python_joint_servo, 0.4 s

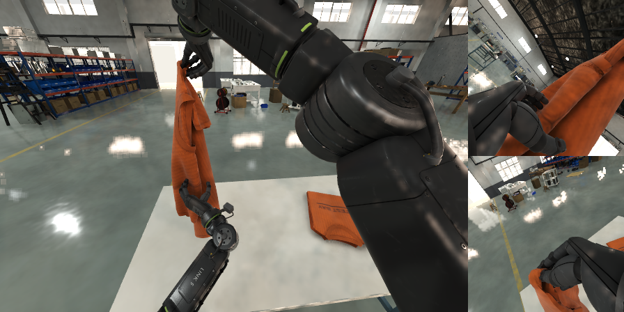R joints 128 -5 -82 39 79 -78 118, 639 80 1633, 48 68 -55, 68 -68 -26, 0, tips 13 37 105, 19 46 107, 4 44 106, -10 38 102, -23 40 92. L joints 22 -1 -42 97 -87 -78 154, 576 84 1280, 99 1 17, 4 -98 -22, 60, tips 13 -3 104, 18 -76 105, 3 -75 105, -10 -76 102, -23 -78 91. Torso joints 940. Base. Head -5 30. Camera 145 -7 1635, 86 -7 -50, -9 -100 0
right.servo_j([2.230, -0.082, -1.438, 0.683, 1.380, -1.365, 2.061])
right.gripper.move(0.000)
right.move_thumb(0.013, 0.037, 0.105)
right.move_index(0.019, 0.046, 0.107)
right.move_middle(0.004, 0.044, 0.106)
right.move_ring(-0.010, 0.038, 0.102)
right.move_little(-0.023, 0.040, 0.092)
left.servo_j([0.393, -0.019, -0.727, 1.694, -1.514, -1.367, 2.687])
left.gripper.move(0.060)
left.move_thumb(0.013, -0.003, 0.104)
left.move_index(0.018, -0.076, 0.105)
left.move_middle(0.003, -0.075, 0.105)
left.move_ring(-0.010, -0.076, 0.102)
left.move_little(-0.023, -0.078, 0.091)
torso.move(0.940)
base.move(0.000, 0.000, 0.000)
head.move(-0.086, 0.524)

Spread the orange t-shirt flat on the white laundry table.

right.move_thumb(0.018, 0.075, 0.079)
right.move_index(0.015, 0.021, 0.094)
right.move_middle(0.004, 0.031, 0.098)
right.move_ring(-0.010, 0.039, 0.102)
left.servo_j([0.411, -0.026, -0.716, 1.668, -1.510, -1.364, 2.693])
left.move_index(0.018, -0.075, 0.105)
